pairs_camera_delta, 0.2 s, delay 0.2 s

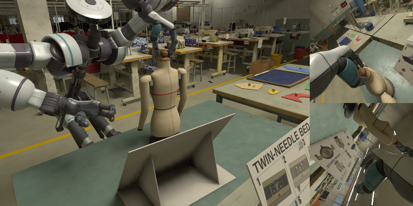R -200 60 745, 53 27 -80, 84 -23 48, 71, tips 22 12 153, 30 103 154, 6 103 154. L 41 -228 923, 3 93 37, -93 16 -33, 38, tips 22 -29 153, 30 -87 155, 5 -86 154. Base. Camera 593, -3 -93 -38

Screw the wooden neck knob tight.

R: position x=+0 y=+1 z=+0 grip=-1 thumb thumb_x=+0 thumb_y=+0 thumb_z=+0 index index_x=+0 index_y=+0 index_z=+0 middle middle_x=+0 middle_y=+0 middle_z=+0 | L: position x=+0 y=+1 z=+0 rotation rx=+0.1 ry=+0.5 rz=+0.1 grip=-13 thumb thumb_x=-1 thumb_y=-3 thumb_z=+0 index index_x=+0 index_y=+10 index_z=+0 middle middle_x=+1 middle_y=+8 middle_z=+0
